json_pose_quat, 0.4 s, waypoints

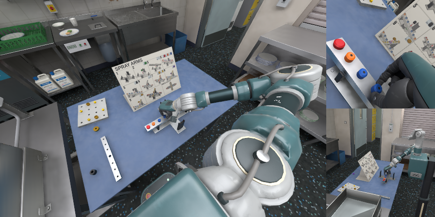R 394 -255 81, 4 3 -100, 92 39 4, 5, tips 16 32 123, 15 60 126, 7 45 63, -10 43 56, -22 41 50. Base. Head -35 54. Camera 110 -46 652, 48 -33 -81, -57 -82 0
{"arm": {"position": [0.394, -0.255, 0.081], "rotation": [0.008, 0.552, 0.833, 0.021], "gripper": 0.005, "thumb": [0.016, 0.032, 0.123], "index": [0.015, 0.060, 0.126], "middle": [0.007, 0.045, 0.063], "ring": [-0.010, 0.043, 0.056], "little": [-0.022, 0.041, 0.050]}, "base": [0.000, 0.000, 0.000], "head": [-0.607, 0.949]}

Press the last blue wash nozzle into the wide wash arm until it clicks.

{"arm": {"position": [0.392, -0.259, 0.072], "rotation": [0.006, 0.553, 0.833, 0.019], "gripper": 0.000, "thumb": [0.020, 0.062, 0.110], "index": [0.022, 0.028, 0.110], "little": [-0.021, 0.041, 0.051]}}
